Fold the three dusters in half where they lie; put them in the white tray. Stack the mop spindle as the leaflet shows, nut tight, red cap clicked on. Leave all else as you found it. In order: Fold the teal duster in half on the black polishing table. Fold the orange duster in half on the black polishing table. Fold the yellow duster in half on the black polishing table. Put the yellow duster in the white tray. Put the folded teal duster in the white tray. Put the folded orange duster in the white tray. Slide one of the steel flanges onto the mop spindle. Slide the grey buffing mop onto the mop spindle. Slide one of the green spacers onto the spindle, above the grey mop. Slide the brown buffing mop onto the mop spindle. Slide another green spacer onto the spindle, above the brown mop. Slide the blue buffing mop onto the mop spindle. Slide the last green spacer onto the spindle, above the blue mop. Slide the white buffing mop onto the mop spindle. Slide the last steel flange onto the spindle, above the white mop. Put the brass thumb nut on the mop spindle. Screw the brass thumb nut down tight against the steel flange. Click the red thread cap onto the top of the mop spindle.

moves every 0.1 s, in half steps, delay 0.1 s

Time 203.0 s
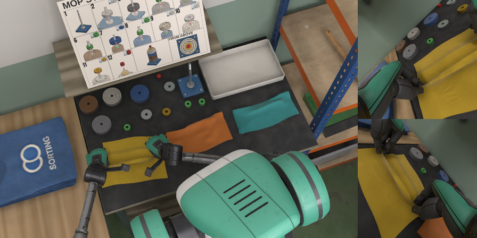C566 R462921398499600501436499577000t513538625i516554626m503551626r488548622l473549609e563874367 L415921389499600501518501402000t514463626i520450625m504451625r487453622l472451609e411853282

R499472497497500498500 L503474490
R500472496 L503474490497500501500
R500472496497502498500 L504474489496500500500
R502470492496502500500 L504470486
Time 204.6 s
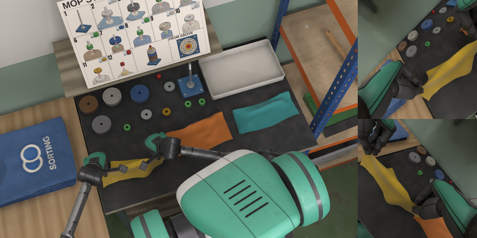C566 R464900389504599486441513579000t513538625i516554626m503551626r488547622l473549609e559872368 L419900375504599487516487402000t514463626i520450625m504451625r487453622l472451609e403836274

R506490487495500497500 L504488486492500498500
R506490487494500499500 L504490486494500499500
R503492488494502499500 L504490489494500499500
R502494489495502497500 L504492489495500497500
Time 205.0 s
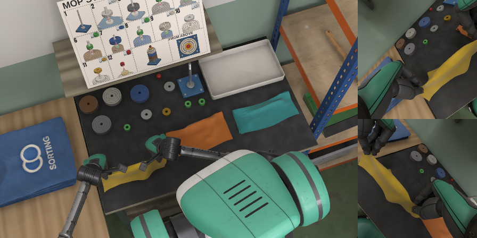C566 R465898385505598482442518579000t513538625i516554626m503551626r488547622l473549609e558873368 L420898371505598482516482403000t514463626i520450625m504451625r487453622l472451609e402833274

R502496492
hold
hold
hold
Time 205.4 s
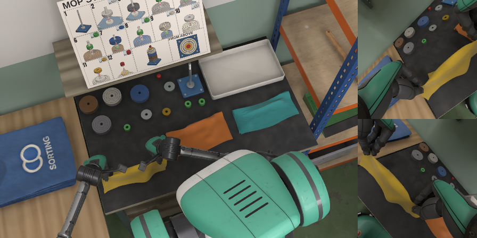C566 R466897384506598480442520579000t513538625i516554626m503551626r488547622l473549609e558873367 L420897370506598480516480403000t514463626i520450625m504451625r487453622l472451609e402833274

hold
L501498498
hold
hold
L500500500
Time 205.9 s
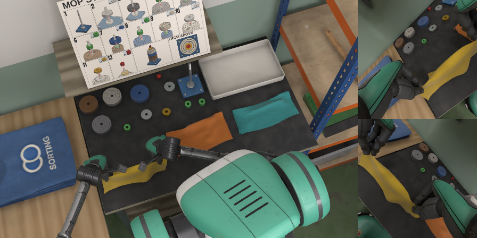C566 R466897384507598480442520579000t513538625i516554626m503551626r488547622l473549609e558873368 L420897370506598480516480403000t514463626i520450625m504451625r487453622l472451609e402832274

R500500500
R500502500497500501500 L500502500497500501500
R499506502496500500500 L499506502496500500500
R501508503496500500500 L499508502496500500500
R501508503496500500500 L499508502497500498500
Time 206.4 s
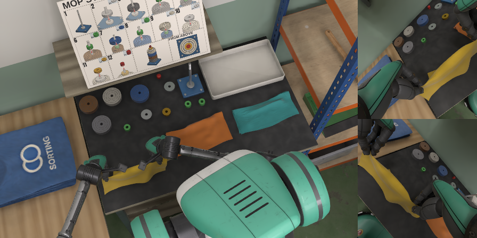C566 R465899384507597478442522579000t513538625i516554626m503551626r488547622l473549609e558873367 L420898370506597478516477404000t514463626i520450625m504451625r487453622l472451609e402834275

R501510503494500499500 L499508502495500497500
R498510503494500499500 L498510503494498499500
R498512503495500497500 L498512503494498499500
R500512504497500498500 L498512503494500499500
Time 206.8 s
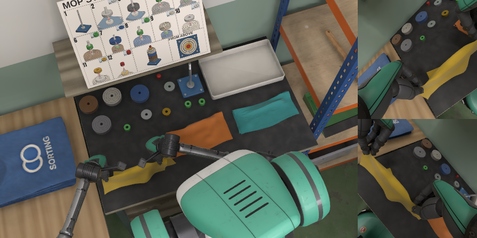C566 R465901385508596474443526578000t513538625i516554626m503551626r488547622l473549609e557873367 L420900371508596474516473405000t514463626i520450625m504451625r487453622l472451609e403838277

R500512504496500500500 L498512503
R499514506496500500500 L497512505497500498500
R499514506497500498500 L497514505
R499514506 L499516506497500501500
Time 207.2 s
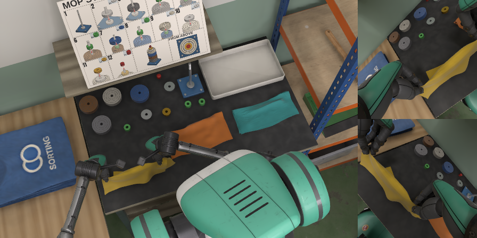C566 R465904386509595471443529577000t513538625i516554626m503551626r488547622l473549609e557873367 L419903372509595471516470406000t514463626i520450625m504451625r487453622l472451609e404841279

R498516508 L498516508497500501500
R497518510 L497516510
R497518512 L496520511
R496520514 L496522514
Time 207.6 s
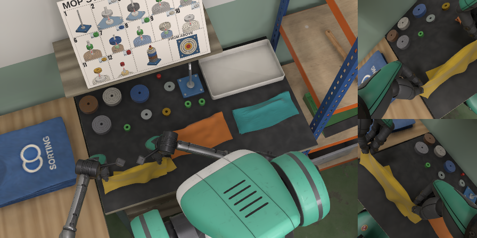C566 R464908388509595471443529577000t513538625i516554626m503551626r488547622l473549609e556872367 L419907374509595470516469406000t514463626i520450625m504451625r487453622l472451609e406844281

R495522516 L495520516
R493522519 L493520519
R492520521 L492522521
R492520521 L494522522
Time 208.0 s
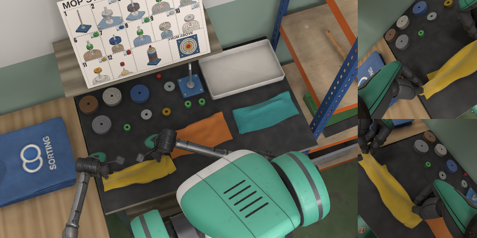C566 R463913392509595471443529577000t513538625i516554626m503551626r488547622l473549609e555872368 L417912378509595470516469406000t514463626i520450625m504451625r487453622l472451609e407848285

R494520522 L494520522
R494520522 L492518521
R494516522 L492516521
R495514520 L495514520
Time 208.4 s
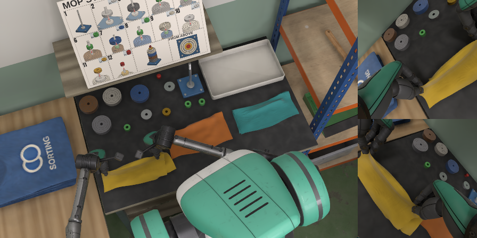C566 R462917397509595471443529577000t513538625i516554626m503551626r488547622l473549609e553871369 L416916382509595470516469406000t514463626i520450625m504451625r487453622l472451609e409852290

R493512519 L495512520502500501500
R493512519 L495512520
R495512520502500501500 L493512519504498500500
R495512520 L493512519
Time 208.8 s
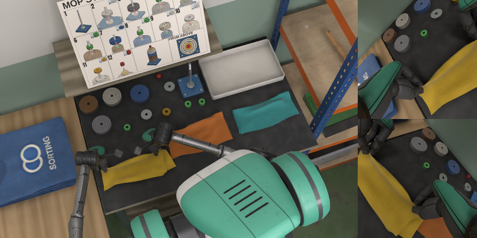C566 R460920401509595471443529577000t513538625i516554626m503551626r488547622l473549609e551870370 L414919387509595471516470406000t514463626i520450625m504451625r487453622l472451609e411854293

R493510519503500502500 L494510517503500502500
R493508519 L494508517
R496508519504500500500 L494508517503500502500
R494506517 L494508517
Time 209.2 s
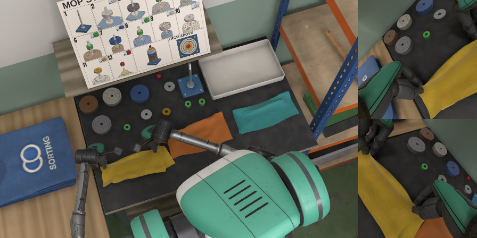C566 R459922405508596473443527577000t513538625i516554626m503551626r488547622l473549609e550868371 L413921391508596473516472405000t514463626i520450625m504451625r487453622l472451609e413855296

R495506516503500502500 L495506516504500500500
R495504516503500502500 L495504516
R496504514503500502500 L496502514503500502500
R494502513503500502500 L496502514503500502500
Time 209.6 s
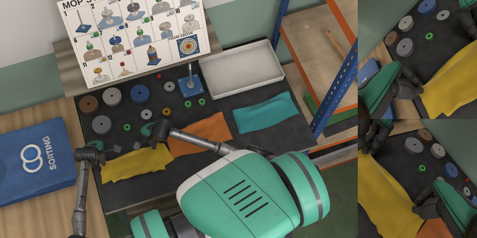C566 R458923408507597475442524578000t513538625i516554626m503551626r488547622l473549609e548868371 L412922394507597476516475405000t514463626i520450625m504451625r487453622l472451609e414856299

R496504514504500500500 L494502513
R497502512504500500500 L496502511504500500500
R497502510503500502500 L497502510
R497500510503500502500 L497502510503500502500
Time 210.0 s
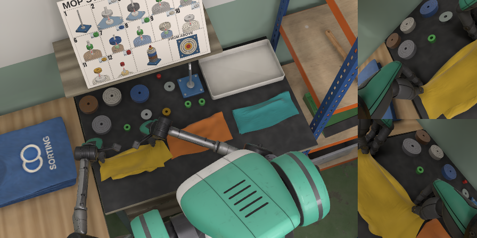C566 R457924411507597478442522578000t513538625i516554626m503551626r488547622l473549609e548867372 L411923397507597478516477404000t514463626i520450625m504451625r487453622l472451609e414857300

R497500510 L497500510503500502500
R498500508504500500500 L498502508
R500500504 L500500504502500501500
hold
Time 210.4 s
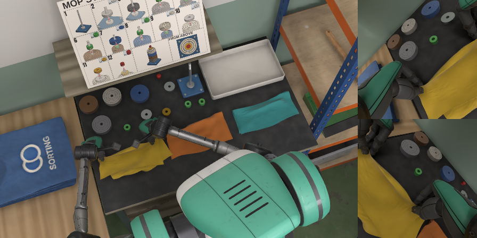C566 R456924413506598480442519579000t513538625i516554626m503551626r488547622l473549609e547867372 L410923399506598480516479404000t514463626i520450625m504451625r487453622l472451609e415857301

R500500500
R500500500 L500500500
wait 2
R496500502e498492511 L495500504
R492500505e494486517 L492500509501500498500
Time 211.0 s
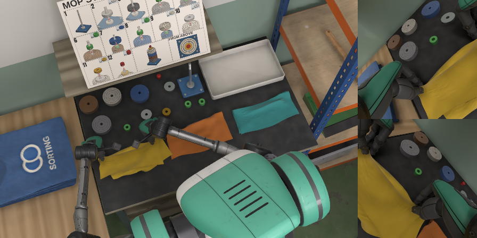C566 R456924413506598480442519579000t513538625i516554626m503551626r488547622l473549609e547866373 L410923399506598480516479404000t514463626i520450625m504451625r487453622l472451609e415857302

R490498508e491484515 L488498512
R490498508498500499500e490486513 L487498513
R489498507e488486512 L487498513
R490500505e489488510 L489502510
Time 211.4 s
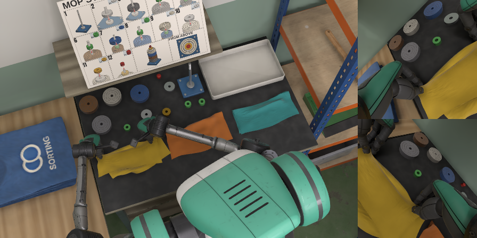C566 R454924415507598480442520579000t513538625i516554626m503551626r488547622l473549609e545863376 L408923401506598480516480403000t514463626i520450625m504451625r487453622l472451609e415857304

R493498503e494492506
L499500502
R500498500
hold
hold
